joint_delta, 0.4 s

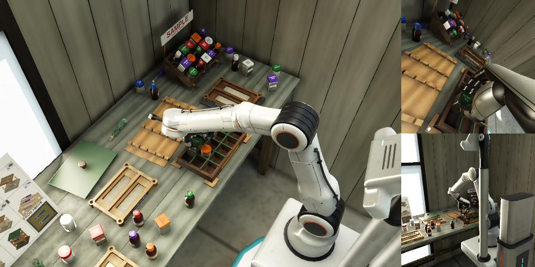R joints -4 18 106 -64 78 93, 591 -99 85, 0 -1 -100, 0 -100 1, 35, tips 20 38 176, 34 93 178, 9 94 178, -15 61 79, -32 59 72. Torso joints 447. Base. Camera 60 653 1288, 35 -52 -78, -83 -55 -1

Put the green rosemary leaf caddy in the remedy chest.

R499499501500499501504t500498500i500502500m500502500r500500500l501500500 B500500500
